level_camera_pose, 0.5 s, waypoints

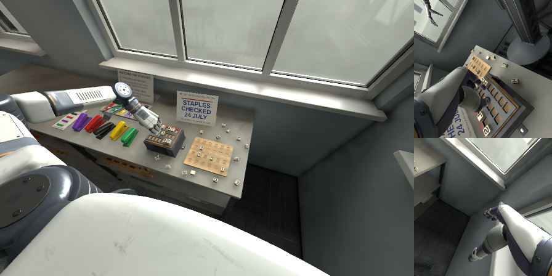R 548 371 23, 0 100 0, 38 0 93, 96, tips 15 -12 123, 21 106 124, 4 106 125, -13 107 122, -28 104 102. L -259 536 436, 10 99 13, -81 1 59, 9, tips 16 -30 124, 16 -65 125, 7 -43 74, -10 -41 65, -21 -39 59. Base. Head 22 53. Camera 676, 0 80 60, 100 0 0
R637593256500600500538500593096t500500500i500500500m500500500r500500500l500500500 L435634359510599513419501559009t500500500i500500500m500500500r500500500l500500500 B500500500 E500500

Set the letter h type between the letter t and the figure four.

L432652341536592517458500591009t499500500r500501500l501499499
